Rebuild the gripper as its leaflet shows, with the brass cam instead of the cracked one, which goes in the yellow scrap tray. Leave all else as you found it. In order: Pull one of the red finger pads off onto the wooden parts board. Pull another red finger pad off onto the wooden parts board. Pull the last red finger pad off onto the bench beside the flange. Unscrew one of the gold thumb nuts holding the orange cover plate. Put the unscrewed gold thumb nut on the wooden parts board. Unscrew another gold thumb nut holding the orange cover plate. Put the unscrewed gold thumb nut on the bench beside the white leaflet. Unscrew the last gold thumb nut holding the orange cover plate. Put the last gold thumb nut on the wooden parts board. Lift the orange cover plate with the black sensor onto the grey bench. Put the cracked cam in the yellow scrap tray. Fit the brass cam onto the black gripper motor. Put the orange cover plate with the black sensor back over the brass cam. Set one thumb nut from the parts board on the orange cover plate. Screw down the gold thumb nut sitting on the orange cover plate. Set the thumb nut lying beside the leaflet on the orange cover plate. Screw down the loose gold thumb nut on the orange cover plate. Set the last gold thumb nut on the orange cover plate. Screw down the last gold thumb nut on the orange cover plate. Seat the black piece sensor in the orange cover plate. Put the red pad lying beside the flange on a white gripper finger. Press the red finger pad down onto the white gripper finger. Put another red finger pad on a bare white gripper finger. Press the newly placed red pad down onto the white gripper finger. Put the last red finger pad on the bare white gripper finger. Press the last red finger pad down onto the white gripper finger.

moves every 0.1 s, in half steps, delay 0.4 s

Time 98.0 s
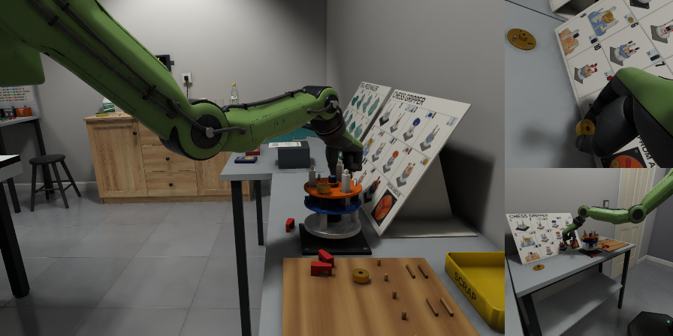C516 R551573451504600494572501569010t515529624i515564625m507544564r490543557e475525390

R500514500t501508498i500492498
R500506500t501505499i500495499m500499501r500499501
Rm500499502r500499502
hold
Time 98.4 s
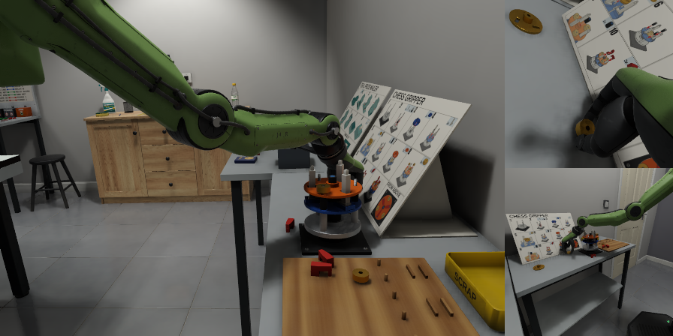C516 R551585453504600495572500569010t515529624i516564625m507545563r490544556e477521392

Rm500500502r500499502
Rt501504499i501496499
Rt500501500i500499500m499500500r500500499
Rt500499500i500501500m500500499
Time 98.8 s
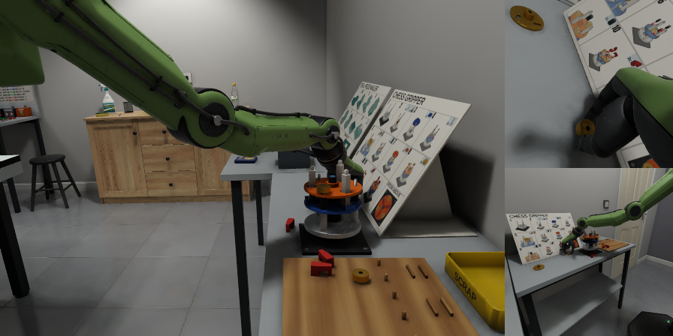C516 R551586453505600495572500569011t515529625i515565626m507544564r490543557e478521392

Rt500498500i500502500
Rt500497500i500503500
Rt500496500i500504500
Ri500504500m500499503r500499504
Rm500500506r500499505
Ri500501500m500500506r500499505
Rm500500506r500499505
R500498500m500500502r500499504
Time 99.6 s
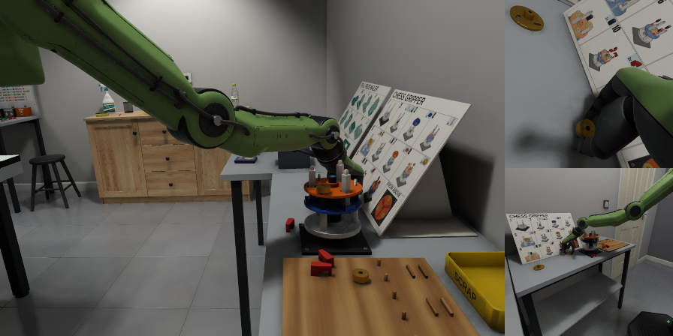C516 R551586453505600495572500569016t515525625i515568626m507544565r490542557e478521392

R500488500m500500502
R500476500m500500502
R500464500
R498454500
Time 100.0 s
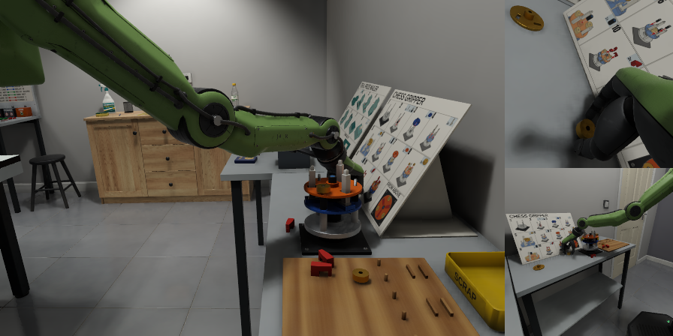C516 R551586453505600495572500569019t515523625i515571626m507544571r490541563e478521392

R498434498
R496414494
R492406479
R483412461498504500500
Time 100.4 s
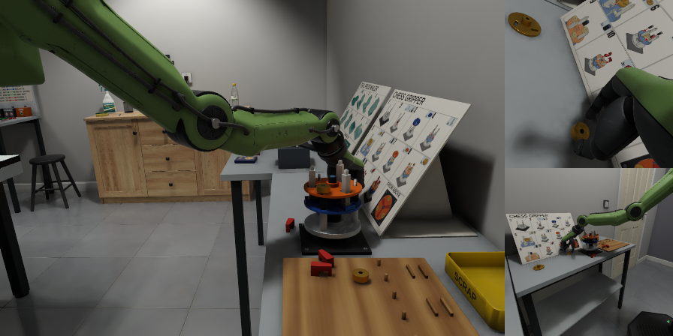C516 R552581453505600495572500569019t515523625i515571626m507543574r490540566e477522392

R474424442500508500500
R467436429500512500500
R462448421498512502500
R462454417496512500500
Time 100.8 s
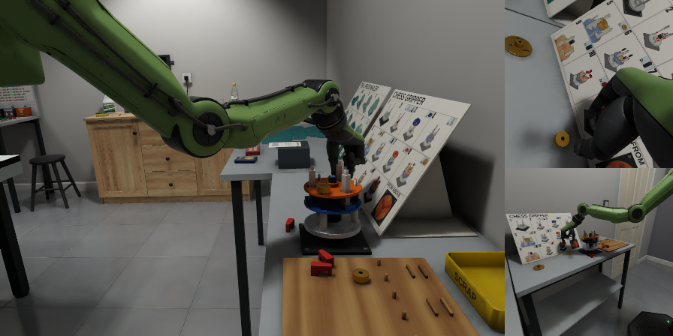C516 R551565451505600495572500569019t515523625i515571626m507543574r490540566e475524390

R462458415496514500500
R462460415496516500500
R461464413494516500500
R460474415494516500500
